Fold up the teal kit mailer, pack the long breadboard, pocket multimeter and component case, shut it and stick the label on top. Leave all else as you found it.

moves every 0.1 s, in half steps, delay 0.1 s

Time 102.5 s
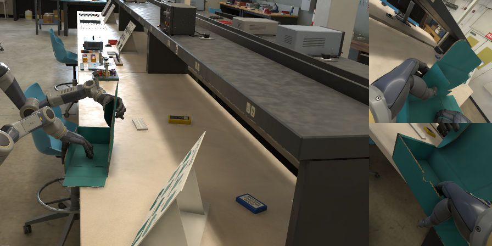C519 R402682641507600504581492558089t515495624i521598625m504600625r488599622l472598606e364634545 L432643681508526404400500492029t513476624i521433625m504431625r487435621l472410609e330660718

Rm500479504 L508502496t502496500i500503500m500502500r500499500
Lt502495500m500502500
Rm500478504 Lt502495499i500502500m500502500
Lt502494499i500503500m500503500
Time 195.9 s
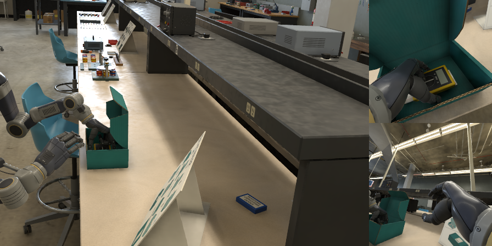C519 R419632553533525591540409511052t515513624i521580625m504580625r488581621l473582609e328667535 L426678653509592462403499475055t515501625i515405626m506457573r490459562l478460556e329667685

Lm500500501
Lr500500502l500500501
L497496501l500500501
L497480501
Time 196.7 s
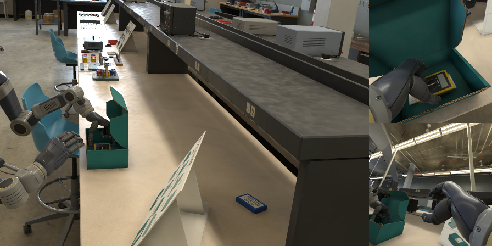C519 R419632553533525591540409511052t515513624i521580625m504580625r488581621l473582609e328667535 L426668654509592462403499475055t515501625i515405626m506457574r490460566l479461559e333665687

L479430495
L461442490
L447456488
L463476494
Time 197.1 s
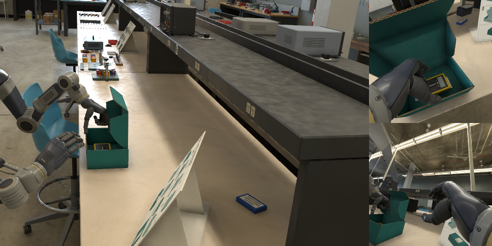C519 R419632553533525591540409511052t515513624i521580625m504580625r488581621l473582609e328667535 L420654652509592462403500475055t515501625i515405626m506457574r490460566l479461559e339662688

L487492498
hold
hold
hold
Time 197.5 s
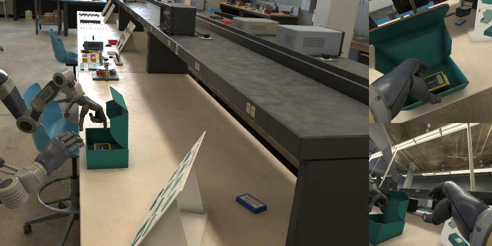C519 R419632553533525591540409511052t515513624i521580625m504580625r488581621l473582609e328667535 L417653651509592462403499475055t515501625i515405626m506457574r490460566l479461559e339662688

hold
L498498503
L500488507501502496500e505494513
L503472517503506492500e510488524
L504452529506510487500e515480532
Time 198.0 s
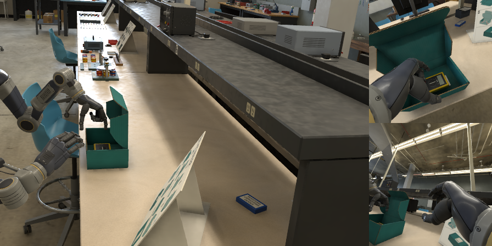C519 R419632553533525591540409510052t515513624i521580625m504580625r488581621l473582609e328667535 L418651652510592463403501476055t515501625i515405626m506457574r490460566l479461559e339662689

L503434541510514482500e517470543
L500420549513518477500e515462556
L493410556517522475500e511454568
L482404561525524474500e506444579
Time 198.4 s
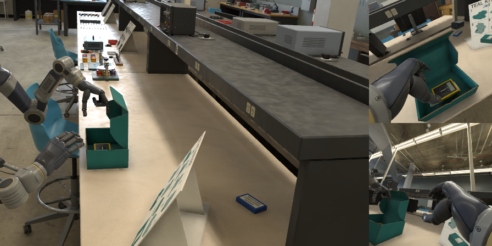C519 R419632553533525591540409511052t515513624i521580625m504580625r488581621l473582609e328667535 L419636661520593469402517489055t515501625i515405626m506457574r490460566l479461559e342655699

L470404564531526473500e496436587
L460408562537528474500e481428591
L449418560544528479500e468420592
L439430553549528482500e454414588
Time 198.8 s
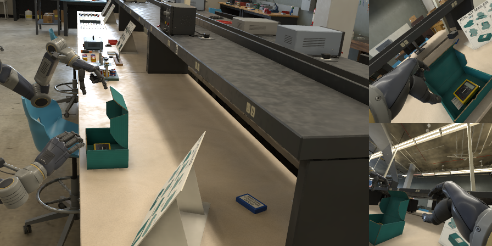C519 R419632553533525591540409511052t515513624i521580625m504580625r488581621l473582609e328667535 L413615676534594489408535515055t515501625i515405626m506457574r490460566l479461559e341641718

L435446545551528489500e442412581
L434460540549526495500e432410570
L433474534548524501500e427414557
L435488528544522506500e427422542
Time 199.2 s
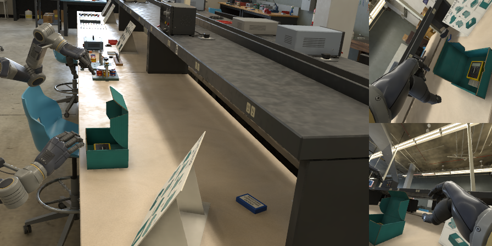C519 R419632553533525591540409511052t515513624i521580625m504580625r488581621l473582609e328667535 L399604687540590517416529546055t515501625i515405626m506457574r490460566l479461559e328622735

L441496522540518508500e431426530
L449502518534514511500e436434522
L455504515526512511500e449448511
L466504511518508510500e458462508
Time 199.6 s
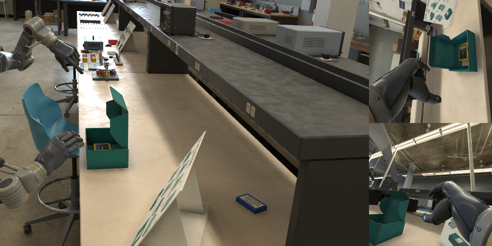C519 R419632553533525591540409511052t515513624i521580625m504580625r488581621l473582609e328667535 L387604692538585537422508562055t515501625i515405626m506457574r490460566l479461559e313606743

L477504506512506508500e473472503
L488502504
L494500501502500501500
hold
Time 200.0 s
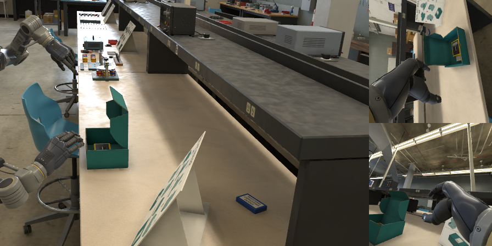C519 R419632553533525591540409511052t515513624i521580625m504580625r488581621l473582609e328667535 L383605694536583542425499566055t515501625i515405626m506457574r490460566l479461559e306600743

hold
R498494499 L498494499
R497484501e501486498 L498484499e500484500
R497472501e500472500 L497472501e500472500
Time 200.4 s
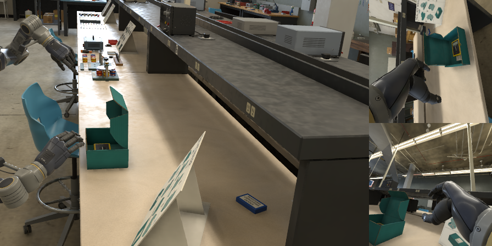C519 R419632553533525591540409511052t515513624i521580625m504580625r488581621l473582609e328667535 L383604694536583542424499565055t515501625i515405626m506457574r490460566l479461559e306599743

R497468498e500468500 L497468501e500470500
R497478498e500478500 L497478501e500480500
hold
hold
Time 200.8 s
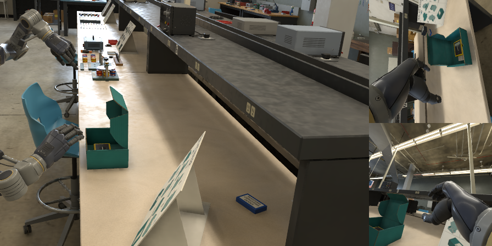C519 R419626553533525591540409511052t515513624i521580625m504580625r488581621l473582609e328661535 L383598694536583542424499565055t515501625i515405626m506457574r490460566l479461559e306594743

hold
hold
R497498501
B503500497
B511500487
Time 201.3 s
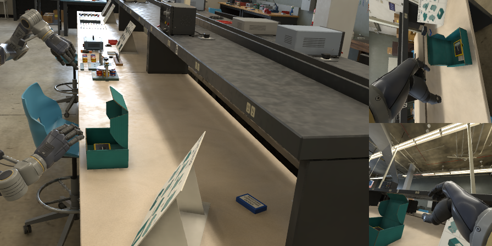C519 R419626553533525591540409511052t515513624i521580625m504580625r488581621l473582609e328661535 L383598694536583542424499565055t515501625i515405626m506457574r490460566l479461559e306594743

B523500472
B535499457
B544499448
B549499443
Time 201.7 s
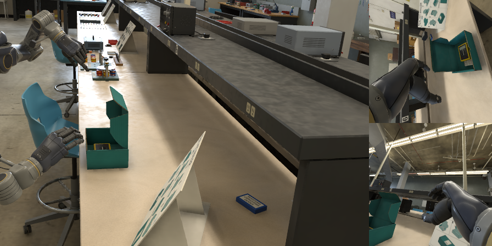C519 R423626543542525587541409507052t515513624i521580625m504580625r488581621l473582609e331661533 L401598686540583539431500573055t515501625i515405626m506457574r490460566l479461559e326594743

B549498442
B544498447
B536499457
B525500469
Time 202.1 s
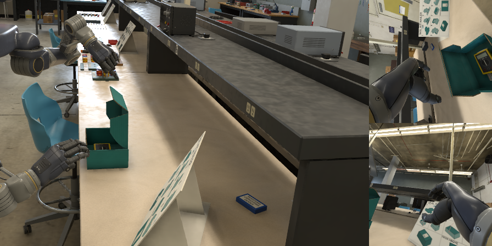C519 R431627523556526579542409500052t515513624i521580625m504580625r488581621l473582609e338661529 L434599668545583532444499583055t515501625i515405626m506457574r490460566l479461559e368593737

B512500484
B505501494
B509503492
B519505483
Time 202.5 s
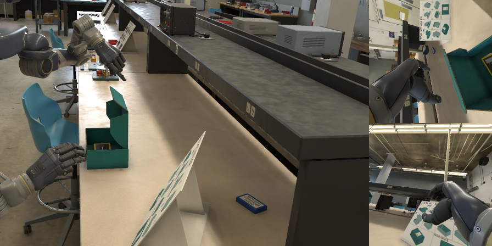C519 R431626518560525576541409498052t515513624i521580625m504580625r488581621l473582609e339661528 L440598662547583530448499585055t515501625i515405626m506457574r490460566l479461559e382593733

B529508475
B538510469
B545512462
B549513457
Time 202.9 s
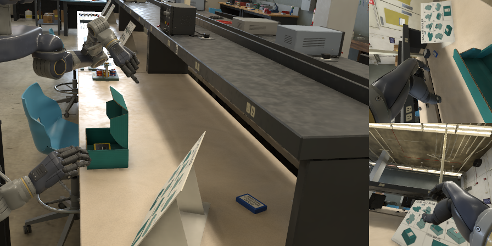C519 R437626511566525571541409494052t515513624i521580625m504580625r488581621l473582609e346661528 L458598654549583525455499589055t515501625i515405626m506457574r490460566l479461559e403594730

B553514454
B555514452
B556514451
B555514452
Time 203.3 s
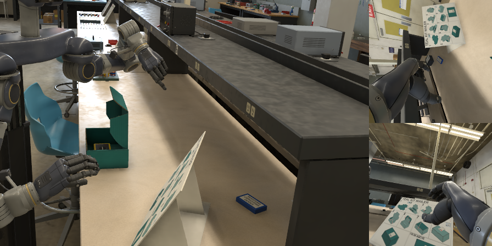C519 R446626498575525561540409488052t515513624i521580625m504580625r488581621l473582609e357661528 L487599637552583518469499595055t515501625i515405626m506457574r490460566l479461559e442593720

B553513455
B548512458
B543511463
B536510469
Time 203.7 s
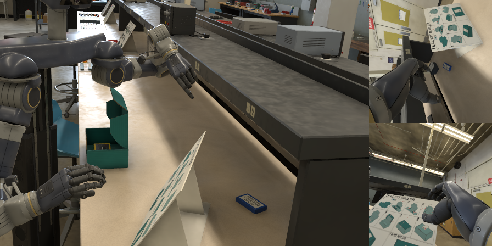C519 R453627484583526550538409483052t515513624i521580625m504580625r488581621l473582609e369661527 L513599616554583511482499598055t515501625i515405626m506457574r490460566l479461559e480593705

B527508476
B518505483
B510503491
hold
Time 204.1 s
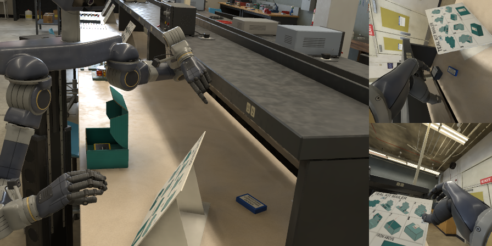C519 R455626478586526544537409481052t515513624i521580625m504580625r488581621l473582609e375661525 L524599605555583507488499599055t515501625i515405626m506457574r490460566l479461559e499593694

hold
hold
hold
hold
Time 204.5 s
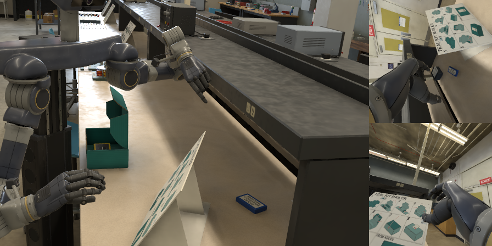C519 R454626478586525544537409481052t515513624i521580625m504580625r488581621l473582609e376661525 L523598605555583507488499599055t515501625i515405626m506457574r490460566l479461559e501593694

hold
hold
hold
hold
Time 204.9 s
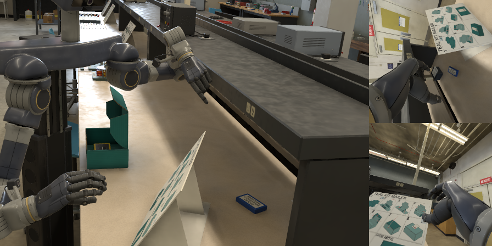C519 R455626478586525544537409481052t515513624i521580625m504580625r488581621l473582609e376661525 L523599605555583507488499599055t515501625i515405626m506457574r490460566l479461559e501593693

hold
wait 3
L500522500501508498500t500502500i500498500
L502550497503516495500
L503576495506524492500
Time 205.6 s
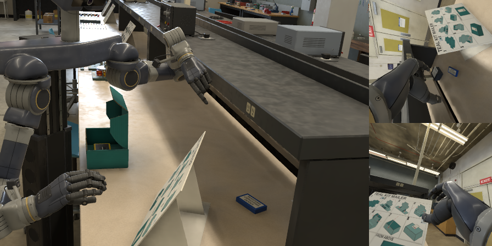C519 R455626478586525544537409480052t515513624i521580625m504580625r488581621l473582609e376661525 L524600605555583506491499600056t515501625i515405626m506457574r490460566l479461559e500596694

L505592493508530491500e469586510
L506600492508532491500e460588509
L507600490507532490500e453586504
L511598488506532492500e454578500
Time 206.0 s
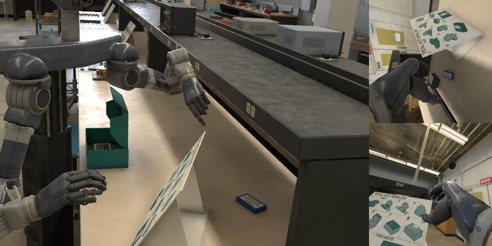C519 R455626478586525544537409481052t515513624i521580625m504580625r488581621l473582609e376661525 L526620603561579499511493599058t515503625i515403626m506457574r490460566l479461559e494614695

L515594486507530490500e460564494
L521594483508528491500e470552491
L528592480508528491500e480540486
L536590476506528492500e492530483
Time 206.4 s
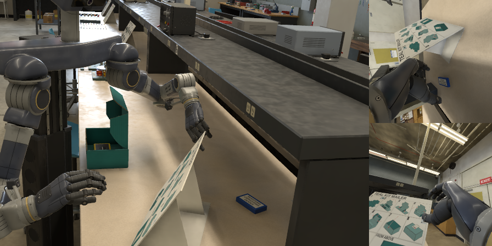C519 R455626478586525544537409481052t515513624i521580625m504580625r488581621l473582609e376661525 L529641599565576489533486593058t515503625i515403626m506457574r490460566l479461559e485628694

L540586474506528492500
L544576472506526492500
L549562468505526493500
L558546462503526499500
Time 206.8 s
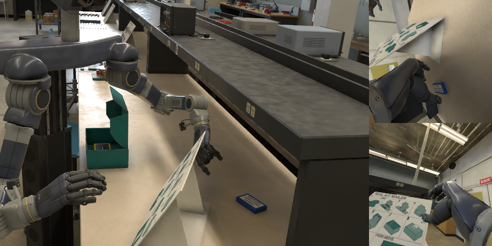C519 R455626478586525544537409481052t515513624i521580625m504580625r488581621l473582609e376661525 L539660593566572479550479584058t515503625i515403626m506457574r490460566l479461559e486634690

L567532459501524506500
L577524456498524513500
L579520452496526519500
L574514456495522521500
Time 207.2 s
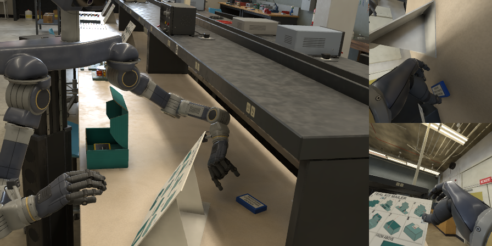C519 R455626478586525544537409481052t515513624i521580625m504580625r488581621l473582609e376661525 L553669583557576468566481573058t515503625i515403626m506457574r490460566l479461559e499632678

L566510460495518521500e561468408
L556508468496516517500e555464409
L546506476497512515500
L527504485498508511500
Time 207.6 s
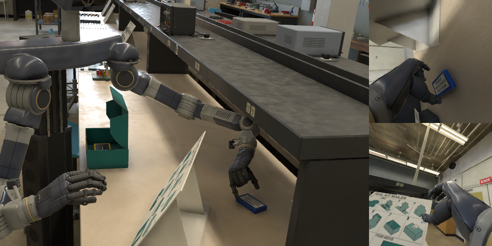C519 R455626478586525544537409481052t515513624i521580625m504580625r488581621l473582609e376661525 L568672573538582457579495561058t515503625i515403626m506457574r490460566l479461559e513625658

L512500494
hold
hold
hold
